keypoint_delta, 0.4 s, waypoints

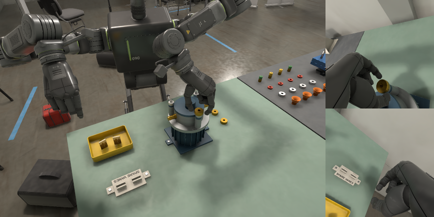R -249 368 436, 1 100 0, 42 0 -91, 7, tips 15 31 124, 15 63 125, 6 44 74, -10 40 66, -22 39 60. L 93 436 499, 0 100 -1, -92 0 39, 21, tips 15 -22 124, 15 -72 125, 6 -44 74, -10 -41 66, -21 -39 59. Base. Camera 1417, -3 65 76, 100 5 0

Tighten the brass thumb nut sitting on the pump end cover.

R501500500501500496497500504t499500500i500500499m500499499r500500499l500500500 L498500500507501469496501535t500500500i500500500m500500500r500500499l500500499 B500500500
